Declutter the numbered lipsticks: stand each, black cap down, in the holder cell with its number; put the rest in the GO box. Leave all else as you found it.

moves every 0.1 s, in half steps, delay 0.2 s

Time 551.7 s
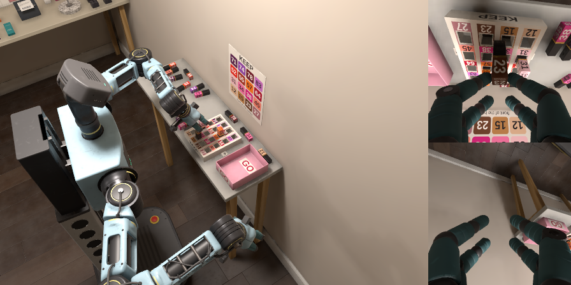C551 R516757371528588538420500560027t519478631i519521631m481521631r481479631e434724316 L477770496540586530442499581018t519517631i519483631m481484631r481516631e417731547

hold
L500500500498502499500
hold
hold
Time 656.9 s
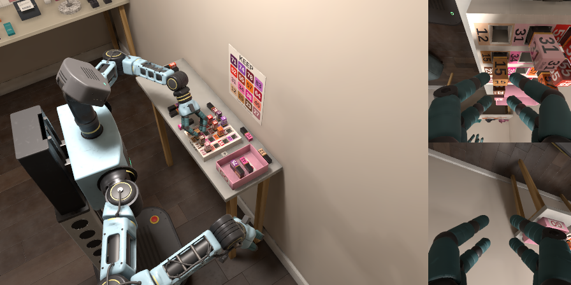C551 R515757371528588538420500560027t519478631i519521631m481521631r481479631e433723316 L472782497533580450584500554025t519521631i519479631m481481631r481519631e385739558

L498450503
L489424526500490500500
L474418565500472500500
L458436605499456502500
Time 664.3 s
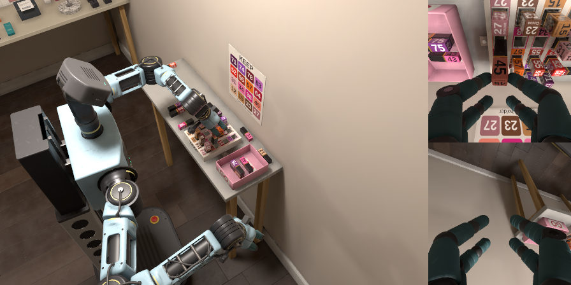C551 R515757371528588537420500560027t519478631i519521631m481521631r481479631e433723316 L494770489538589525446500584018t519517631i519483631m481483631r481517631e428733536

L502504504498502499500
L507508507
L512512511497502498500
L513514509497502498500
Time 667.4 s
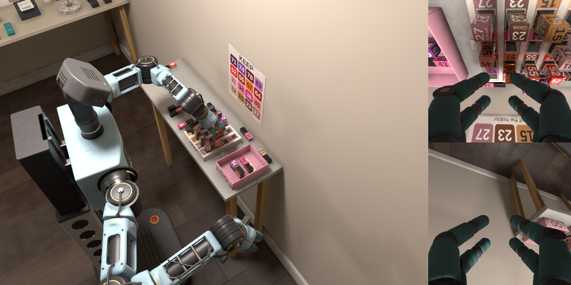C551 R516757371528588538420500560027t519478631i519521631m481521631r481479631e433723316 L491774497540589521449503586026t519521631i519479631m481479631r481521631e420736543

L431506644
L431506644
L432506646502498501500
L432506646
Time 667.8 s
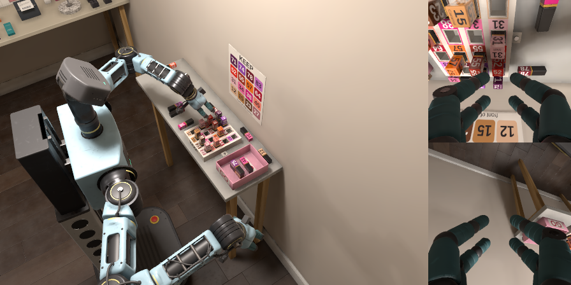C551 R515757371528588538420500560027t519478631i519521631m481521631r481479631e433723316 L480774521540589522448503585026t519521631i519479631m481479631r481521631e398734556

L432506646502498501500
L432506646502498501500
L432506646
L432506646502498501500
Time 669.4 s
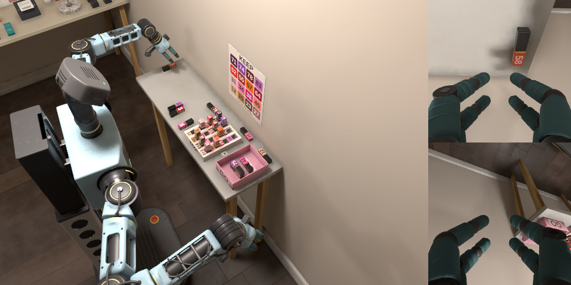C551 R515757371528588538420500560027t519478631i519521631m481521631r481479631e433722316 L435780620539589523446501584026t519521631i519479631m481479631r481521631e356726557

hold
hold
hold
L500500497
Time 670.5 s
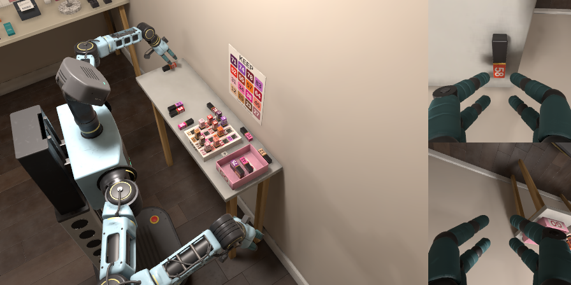C551 R515757371528588537420500560027t519478631i519521631m481521631r481479631e433722316 L432789626538589524446501584026t519521631i519479631m481479631r481521631e359728557

L500518497
L498536496
L498550496503502500500
L497548498
L497532498
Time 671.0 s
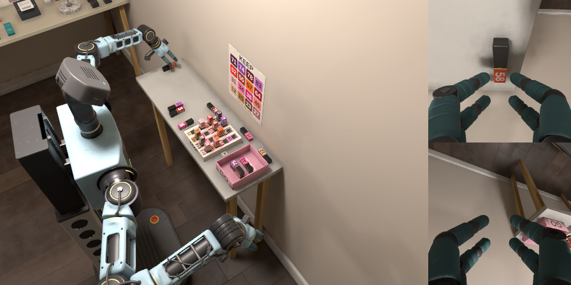C551 R515757371528588537420500560027t519478631i519521631m481521631r481479631e433722316 L432792625538589524446501584026t519521631i519479631m481479631r481521631e359729558

L498514499500500500500
hold
hold
hold
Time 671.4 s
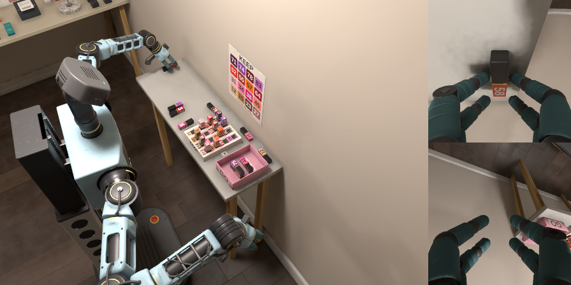C551 R515757372528588537420500560027t519478631i519521631m481521631r481479631e433722316 L432798625538589525446500584026t519521631i519479631m481479631r481521631e360730558

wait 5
Lt500496500i500505500m500505500r500495500
hold
Lt500496500i500505500r500495500
L498498499t500499500r500498500
Lt500497499i500505498m500504498r500496498
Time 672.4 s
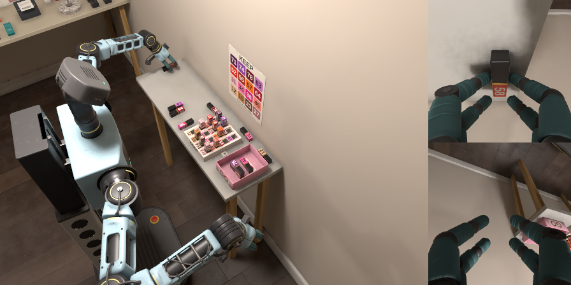C551 R515757371528588537420500560027t519478631i519521631m481521631r481479631e433722316 L432798625538589525446500584020t519518631i519482631m481482631r481518631e360730558

Lm500504499
Lt500497499i500505498m500504499r500496499
hold
L500480497
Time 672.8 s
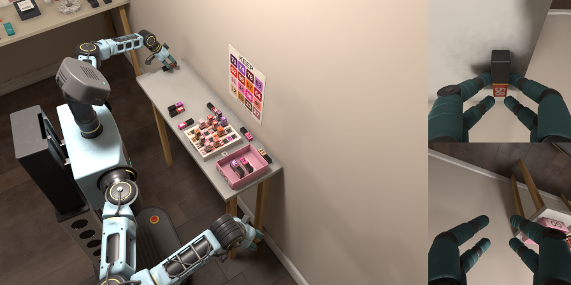C551 R515757371528588537420500560027t519478631i519521631m481521631r481479631e433722316 L432798625538589525446500584017t519517631i519484631m481486630r481514629e360730558

L501448496
L513418475500508500500
L532406440500518500500
L554418401500528500500
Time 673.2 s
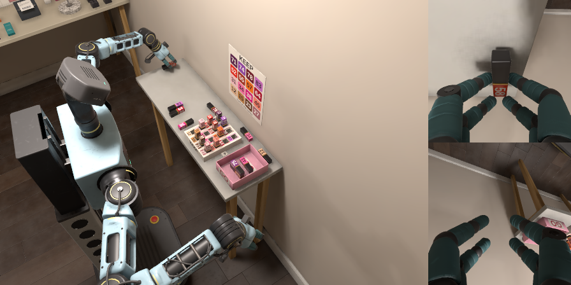C551 R515757372528588537420500560027t519478631i519521631m481521631r481479631e433722316 L432793625538589525446500584017t519517631i519484631m481488630r481512630e359729557

L570442376500534500500
L577466361500540500500
L581482356500542500500
L580486354498542499500
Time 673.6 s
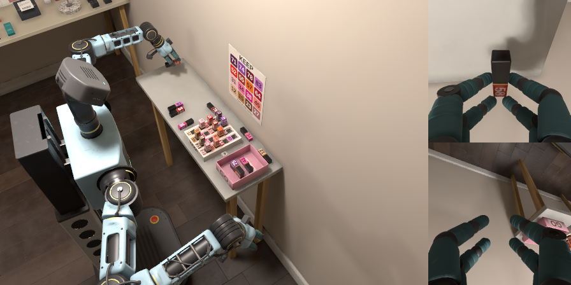C551 R515757371528588537420500560027t519478631i519521631m481521631r481479631e433722316 L442780609542589519460499592017t519517631i519484631m481488630r481512630e355726556

L582488352498542499500
L580488351497542500500
L582490352498542499500
L580490354498542499500e564518513
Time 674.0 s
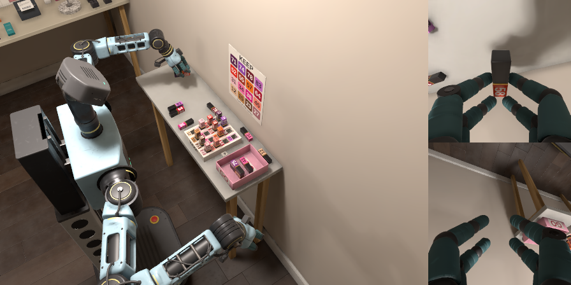C551 R515757371528588537420500560027t519478631i519521631m481521631r481479631e433722316 L456778584545589509483499599017t519517631i519484631m481488630r481512630e357727557

L580488354498542499500e571520510
L580488354498542499500
L579488353500542500500
L578488354500542500500
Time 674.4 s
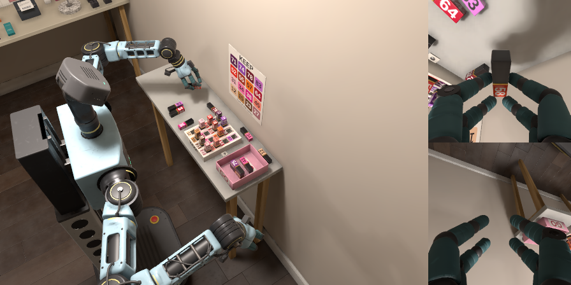C551 R515757371528588537420500560027t519478631i519521631m481521631r481479631e433723316 L470776559545589497507499600017t519517631i519484631m481488630r481512630e366730559

L578488354500542500500
L578488354498542499500
L578488354498542499500e620514472
L578488354498540499500e622510461
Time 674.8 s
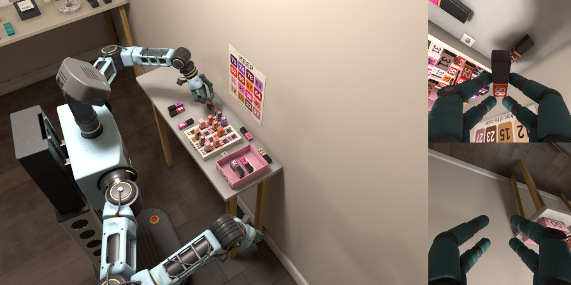C551 R515757371528588537420500560027t519478631i519521631m481521631r481479631e433723316 L483774534543589487532499595017t519517631i519484631m481488630r481512630e383735559

L576486356498540499500e622504451
L576486356498540499500e620502440
L578486357498542499500
L579488355500542497500
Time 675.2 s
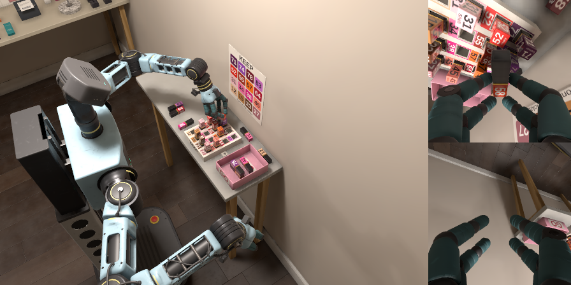C551 R516757371528588537420500560027t519478631i519521631m481521631r481479631e433723316 L497773509538589476553500585017t519517631i519484631m481488630r481512630e404737553

L578490354500542497500
L576498356500540497500
L574512359498540499500
L563534383500532497500
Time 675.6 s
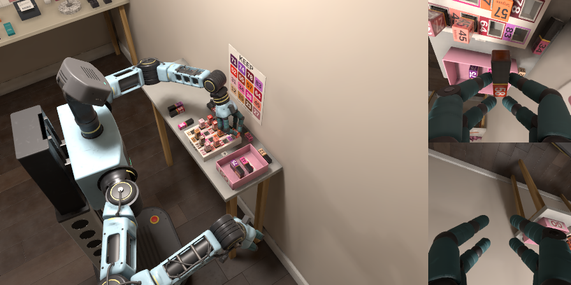C551 R516757371528588537420500560027t519478631i519521631m481521631r481479631e433722316 L511771484531589467573500569017t519517631i519484631m481488630r481512630e425736539

L543554418500522497500
L523556457500512497500
L508538486
hold
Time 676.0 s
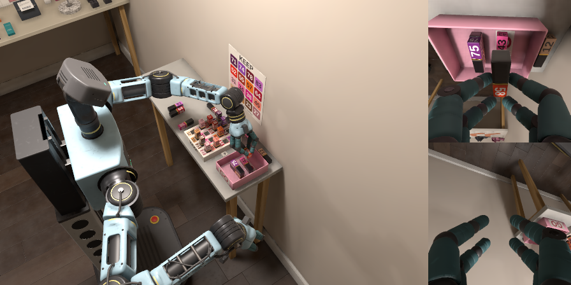C551 R516757371528588537420500560027t519478631i519521631m481521631r481479631e433722316 L521777464524589462584500554017t519517631i519484631m481488630r481512630e438736519

hold
L499498502
hold
L499506502
L499522504
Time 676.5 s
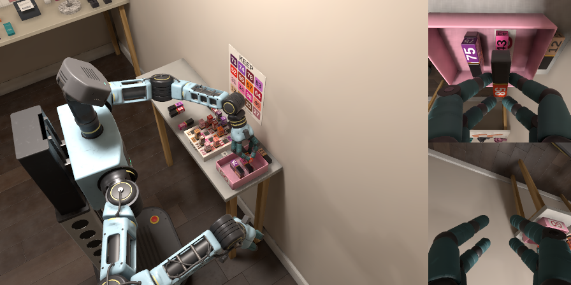C551 R515757371528588538420500560027t519478631i519521631m481521631r481479631e433722316 L521780463524589461585500553017t519517631i519484631m481488630r481512630e439739517

L499538504e501510496
L498548503
L497546500
L496540502
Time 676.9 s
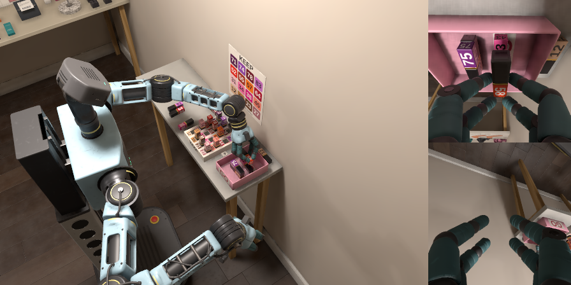C551 R516757371528588538420500560027t519478631i519521631m481521631r481479631e433722316 L522785464524589461585500553017t519517631i519484631m481488630r481512630e439740516

L497526500
hold
L497504500
hold
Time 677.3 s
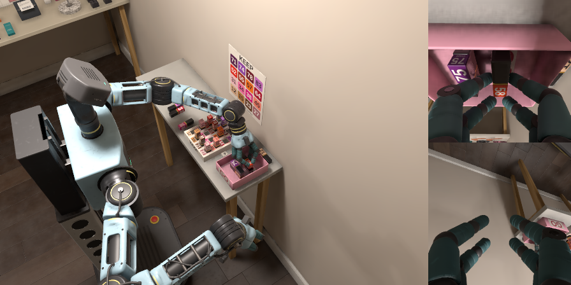C551 R516757371528588538420500560027t519478631i519521631m481521631r481479631e433722316 L522791464524589461585500553017t519517631i519484631m481488630r481512630e438742516

hold
hold
hold
L498498503
L497498505
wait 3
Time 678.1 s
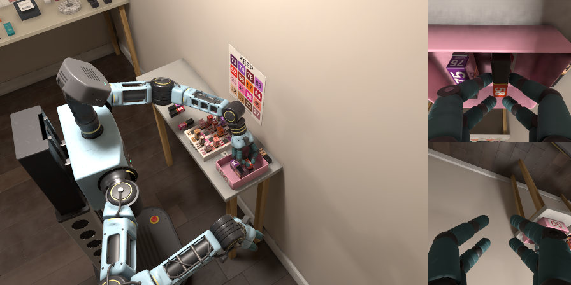C551 R516757371528588538420500560027t519478631i519521631m481521631r481479631e433722316 L522792464524589461585500553017t519517631i519484631m481488630r481512630e438743516

hold
Lt500498500i500502500
Lt500499500i500499500
Lt500502500i500498500m500498500r500502500
Lt500504500i500497500m500496500r500504500
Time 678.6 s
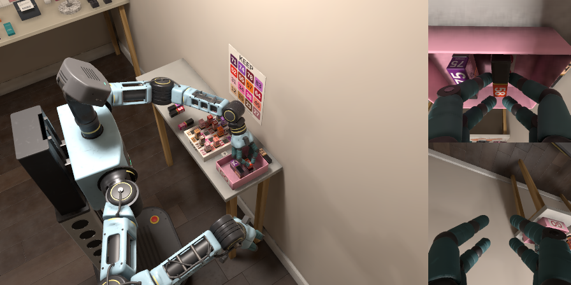C551 R516757371528588538420500560027t519478631i519521631m481521631r481479631e433722316 L522792464524589461585500553017t519517631i519484631m481488630r481512630e438743516

hold
L497498500t500501500i500498500m500495501r500505501
Li500498500m500495501r500505501
Lt500500501m500495501r500505501
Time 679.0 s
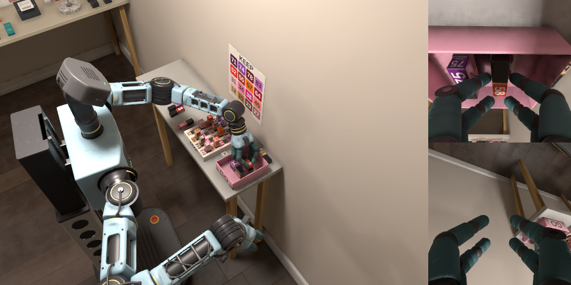C551 R516757371528588538420500560027t519478631i519521631m481521631r481479631e433722316 L522791464524589461585500553024t519521631i519481631m481485630r481515630e438743516

Lt500501500
L497498500
L497480500500498500500
L498448503500496500500
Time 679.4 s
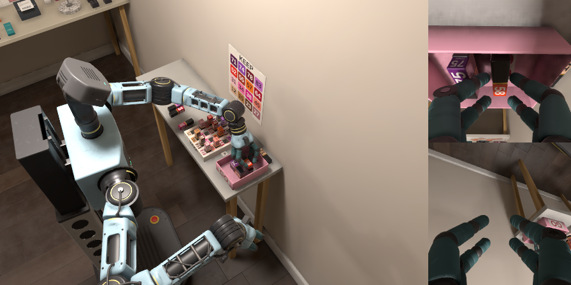C551 R516757371528588538420500560027t519478631i519521631m481521631r481479631e433722316 L522791464524589461585500553025t519521631i519480631m481480631r481520631e438743516

L499424516502480501500
L496418537502456501500
L496432558503434502500
L497454571503420502500e482470546
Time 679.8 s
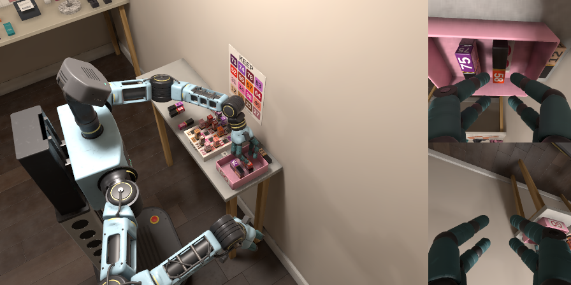C551 R516757371528588538420500560027t519478631i519521631m481521631r481479631e433722316 L522783465526589463581500558026t519521631i519479631m481480631r481520631e438740518

L497474574502416504500
L497486574502414504500
L494494574502414504500
L495496577502414504500
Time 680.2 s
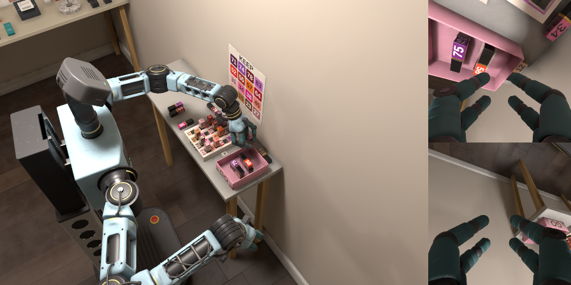C551 R515757371528588538420500560027t519478631i519521631m481521631r481479631e433722316 L522776477538590480547500588026t519521631i519479631m481480631r481520631e435735526

L492500578501414506500
L492502578499414504500
L491508576499412504500
L491516576499412504500
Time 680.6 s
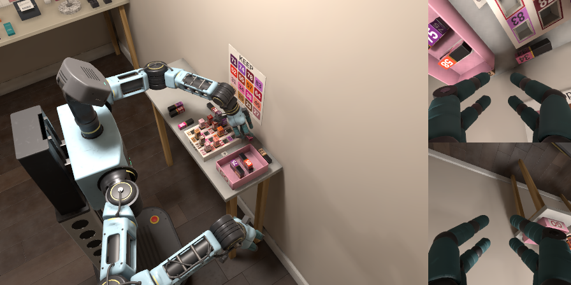C551 R516757371528588538420500560027t519478631i519521631m481521631r481479631e433722316 L522775489541591498505500600026t519521631i519479631m481480631r481520631e433733529

L491532565499426504500e503502492
L493554544499452502500
L496556524500476500500
L496538509
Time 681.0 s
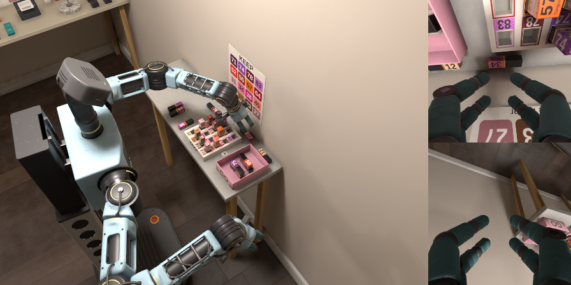C551 R516757371528588538420500560027t519478631i519521631m481521631r481479631e433722316 L520779503533593518452500588026t519521631i519479631m481480631r481520631e434733528

L496516502
hold
hold
hold
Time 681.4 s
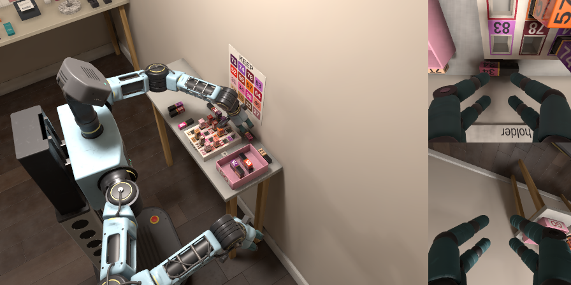C551 R516757371528588538420500560027t519478631i519521631m481521631r481479631e433722316 L520785505532593520447500585026t519521631i519479631m481480631r481520631e434736528

Lt500497501i500500501m500500501r500500501
Lt500483502i500503502m500503504r500497504
Lt500465498i500507507m500506507r500494507
Lt500451488i500509507m500508507r500492507
Lt500459484m500507505r500493505
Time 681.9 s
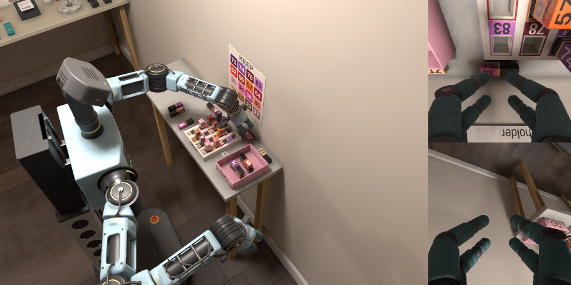C551 R516757371528588538420500560027t519478631i519521631m481521631r481479631e433722316 L520785505532593520447500585015t519512633i519480633m481480633r481519633e434736528

Lm500506502r500494502
Lt500483488i500511500
Lt499493494i500509500m500503499r500497499
Lt497497496i500517495m500505495r500493494
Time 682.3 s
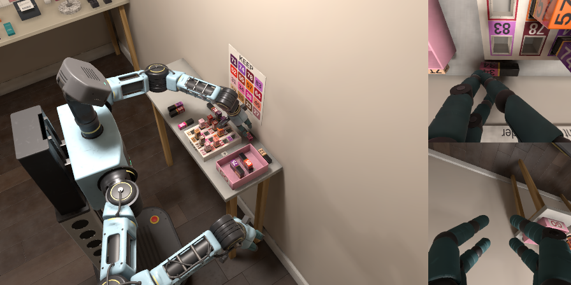C551 R516757371528588538420500560027t519478631i519521631m481521631r481479631e433722316 L520785505532593520447500585000t519481629i519471641m481488639r481512639e434736528

Lt491507501i500520483m500500484r500499484
Lt487515502i500514473m500497472r500503472
Lt487517502i500510469m500496474r500505474
Lt493510500i500507478m500496482r500505483
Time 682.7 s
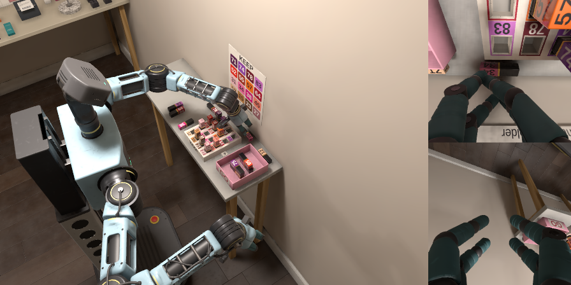C551 R516757371528588538420500560027t519478631i519521631m481521631r481479631e433722316 L520785505532593520447500585000t515484630i519475638m481492635r481507634e434736528

Lt495506500i500501487m500497492
Lt498501499m500496497r500504497
Lt499500500m500499497r500502497
L502508504t499499500i500500498m500500497r500500496
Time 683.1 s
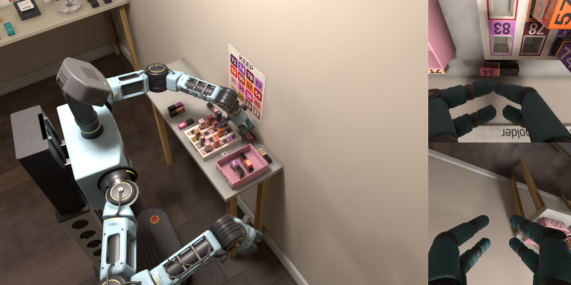C551 R516757371528588538420500560027t519478631i519521631m481521631r481479631e433722316 L520785505532593520447500585000t502500631i519486609m481488609r481512609e434736528

L510526510t499499500
L514542512i500501499
L510550510t499500501i500501499m500500499
L504542505
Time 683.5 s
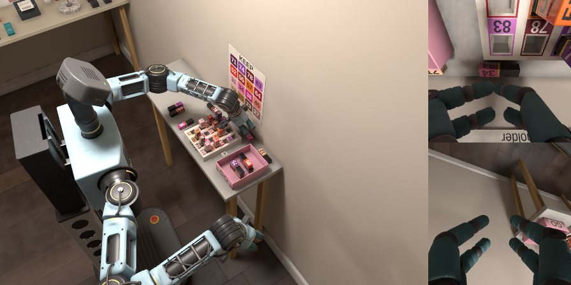C551 R515757371528588538420500560027t519478631i519521631m481521631r481479631e433722316 L521787506532593520447500585000t502499631i519486607m481487606r481513606e434736527

L499526502
L492510511
L482500526
L471500541
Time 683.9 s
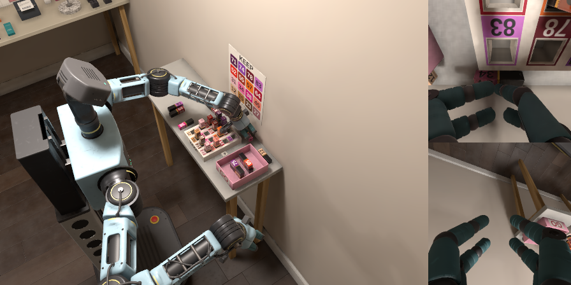C551 R516757371528588538420500560027t519478631i519521631m481521631r481479631e433722316 L522795507532593520447500585000t501499632i519487606m481487605r481512605e434740526

L464500551t500501500
L463500557
L462500559
L462500559
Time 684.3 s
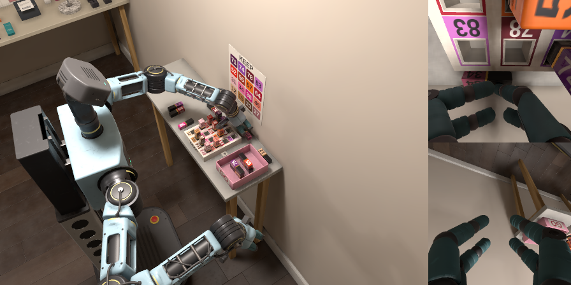C551 R516757371528588538420500560027t519478631i519521631m481521631r481479631e433722316 L518795513532592520447500585000t501499632i519487606m481487605r481512605e430740531

L462498559e460492543
L462498559
L462498559
L462498559
